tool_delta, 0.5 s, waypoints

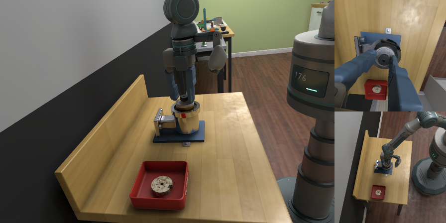R 32 258 591, 0 100 1, 93 1 -36, 35. Base. Camera 389, -6 45 89, 99 14 0

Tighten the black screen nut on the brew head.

R515489500500500360500 B500500500
